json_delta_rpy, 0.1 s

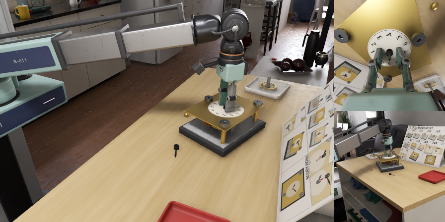R 784 268 98, 0 0 -100, -69 72 0, 31. Base. Camera 996 -444 489, -44 75 -50, 87 50 -1

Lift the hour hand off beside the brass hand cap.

{"arm": {"grip": 0.00}}
